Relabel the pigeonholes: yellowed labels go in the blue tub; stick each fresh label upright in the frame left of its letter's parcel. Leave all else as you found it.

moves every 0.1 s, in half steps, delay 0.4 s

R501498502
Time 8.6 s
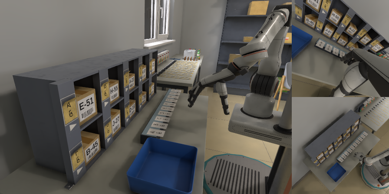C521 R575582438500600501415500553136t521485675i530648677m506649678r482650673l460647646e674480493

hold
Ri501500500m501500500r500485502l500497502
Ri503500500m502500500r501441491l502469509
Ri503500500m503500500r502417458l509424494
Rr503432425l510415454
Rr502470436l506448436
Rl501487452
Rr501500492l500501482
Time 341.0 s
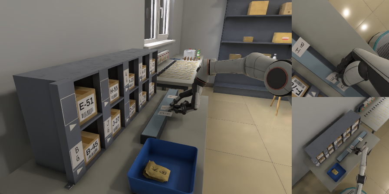C521 R542601483415549519548587490000t521555677i534573678m509577678r486557591l470556583e602527368

R452460419503500512500
R451462413503500512500
R453466412503500512500
R451464413504498513500
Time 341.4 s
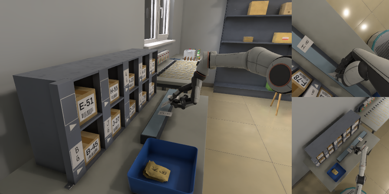C521 R539591477414547519546588490000t521554677i533573678m509577678r486557591l470556582e602519361

R450464411502498514500
R451464413502500513500
R449464409502498514500
R451464413504498513500
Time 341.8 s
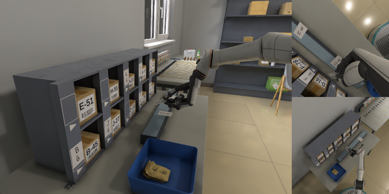C521 R528583458410538521537593493000t521554677i533573678m509577678r486557591l470556582e603505343

R452466414504498513500
R451464413502498514500
R450466411502498514500
R449466413502500514500
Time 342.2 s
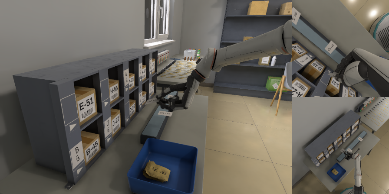C521 R517575439406527522527596495000t521554677i533573678m509577678r486557591l470556582e605497327

R449466413504500513500
R452464414504498513500
R451464413502498514500
R449464412502498514500
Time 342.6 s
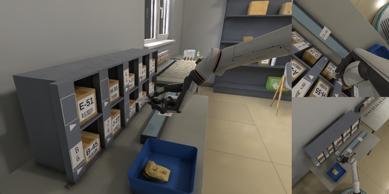C521 R506567419404516523516599498000t521554677i533573678m509577678r486557591l470556582e609493312

R449466413504498513500
R449466413504498513500
R449466413502498514500
R450466415502498514500
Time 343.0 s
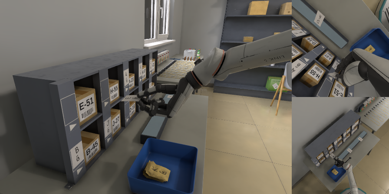C521 R495559400403505524505600501000t521554677i533573678m509577678r486557591l470556582e615492300

R450466415504498513500
R449464413504498513500
R456468422504498513500
R461472432503498512500
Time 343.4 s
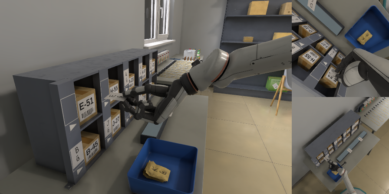C521 R484551381403494524495600504000t521554677i533573678m509577678r486557591l470556582e622492294

R471480449502498508500
R482486467501498506500
R492490484
R497494495
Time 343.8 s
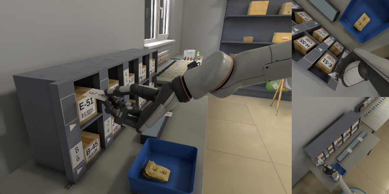C521 R473543363404483524485599507000t521554677i533573678m509577678r486557591l470556582e626492294

R500496500
R500498500500500500500
hold
hold
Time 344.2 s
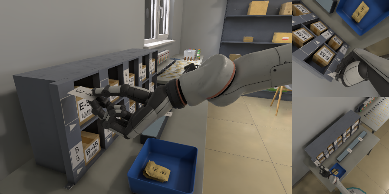C521 R470541356405480524481598507000t521554677i533573678m509577678r486557591l470556582e627492294

hold
hold
R504500503
R504500505
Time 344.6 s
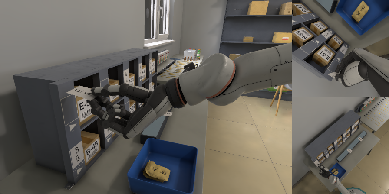C521 R470541356405480524481598507000t521554677i533573678m509577678r486557591l470556582e627492294

R502500504
hold
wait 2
R500502500499498503500
R497506504498498505500
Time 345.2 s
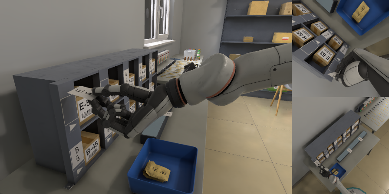C521 R470541357405480524481598507000t521554677i533573678m509577678r486557591l470556582e627492294

R496510506497498508500
R495508504498498510500
R495510507499498512500
R492514511496496515500
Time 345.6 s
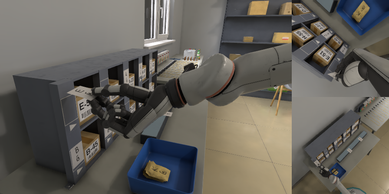C521 R469541357405479523480598507000t521554677i533573678m509577678r486557591l470556582e626492294

R489516514497496517500
R488520512499498512500
R488530508
R491530504497500495500
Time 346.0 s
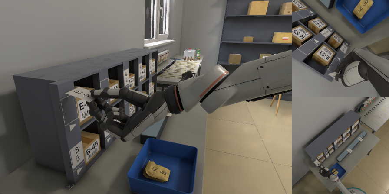C521 R468543358407472522472596504000t521554677i533573678m509577678r486557591l470556582e622492296

R494522501495500485500
R496514500494500483500
R495510503493500486500
R495508503493500486500
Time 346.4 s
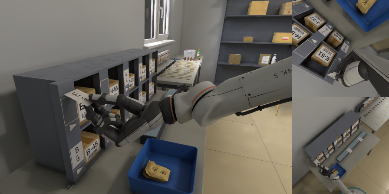C521 R465549360408466521466594502000t521554677i533573678m509577678r486557591l470556582e616492299

R495502504496500487500
R495500503496500487500
R495500503494500487500
R495500503494500487500
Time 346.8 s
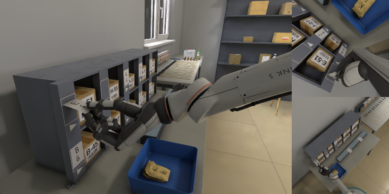C521 R463553360405478522477597498000t521554677i533573678m509577678r486557591l470556582e615492299

R495500503493500486500
R495500503492500484500
R493500503494500483500
R489502505494500483500
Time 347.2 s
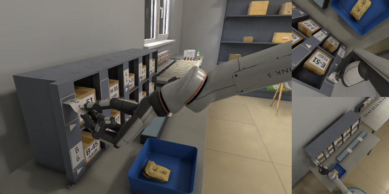C521 R462554361403489523487599494000t521554677i533573678m509577678r486557591l470556582e614492300

R487502506493500481500
R487500506493500481500
R484498508490500480500
R479496508489500472500
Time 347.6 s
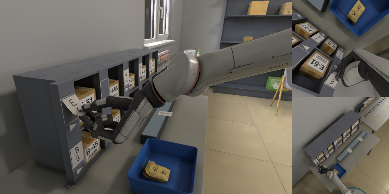C521 R460555362403502523500599490000t521554677i533573678m509577678r486557591l470556582e610492302

R480494510489500472500
R484496508493502481500
R491498504496500491500
R496498502498500496500
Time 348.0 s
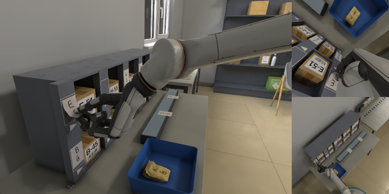C521 R457556363404519522516597484000t521554677i533573678m509577678r486557591l470556582e602493306

hold
hold
hold
hold
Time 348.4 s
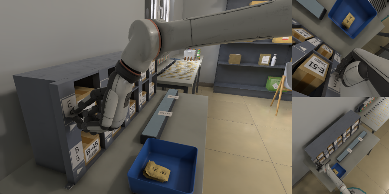C521 R454557364408533521529593479000t521554677i533573678m509577678r486557591l470556582e595495309

hold
R504496498
hold
hold
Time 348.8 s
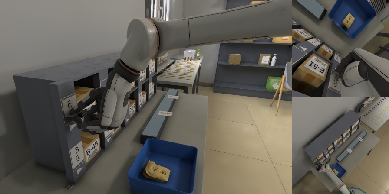C521 R454557364408533522529593479000t521554677i533573678m509577678r486557591l470556582e595495309

hold
R500498500
R497496499498500501500t500501499m500499499
R496496500
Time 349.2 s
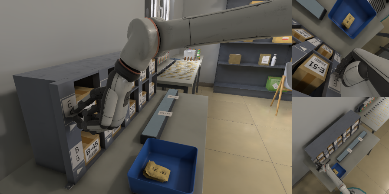C521 R454556364408533522529593479000t521554677i533573678m509577678r486557591l470556582e595495309

R496496500t500501500i500499500m500499500
R496498502
R495498503
R491496504
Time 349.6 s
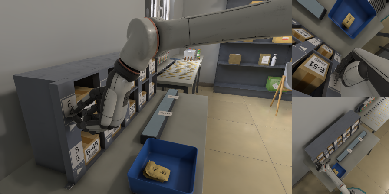C521 R453556364408533522529593479000t521554676i534573678m509576677r486557591l470556582e594495309

R502498499500500500500
R504496500
hold
hold
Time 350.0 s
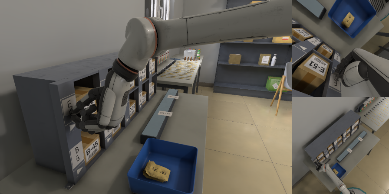C521 R452556364408534522529593478000t521555676i534573678m509576678r486557591l470556582e594495309

hold
hold
R498496501501500502500
R496496502
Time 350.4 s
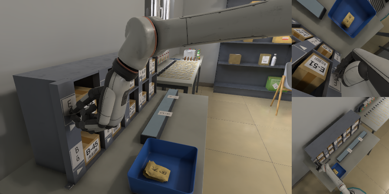C521 R452556364408534522529593478000t521555677i534573678m509576678r486557591l470556582e594495309

R495496503
R493496503
R493496503
hold
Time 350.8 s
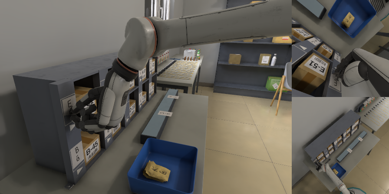C521 R452556364408533522529593478000t521555676i534574678m509576678r486557591l470556582e594495309

hold
R492500502t500497501i499499500m500500499
Rt500492501i500507501m500506500r500500501l500500501
R492502502500498500500t500486501i500513501m500513500r500500502l500500502
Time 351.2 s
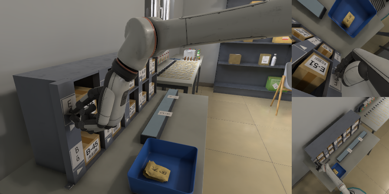C521 R452556364408533522528593478000t521556676i534575678m509577678r486557591l470556582e594495309

R492504502t500483501i500517500m500514500
R496506500t500480502i501515499m500511499
R497510499t500477504i500514499m500504500
R501512497t500474505i500514499
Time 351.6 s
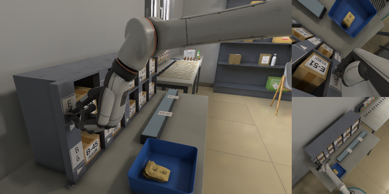C521 R452556365408533522528594478002t521557675i534578679m509581678r486557592l470556583e593495310

R500510500t500473506i500511500
R498504501t500475504i500506500
R496504502t500491503
R496502502t500497502i500499501r500500499l501500499
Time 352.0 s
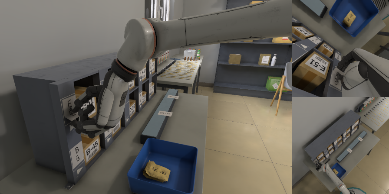C521 R452557364408532521528594479020t522552673i533592677m509594678r486557593l469556584e594495309

R496502502t500500501
R498504501r500500498
R498506501i500499500l500500499
hold
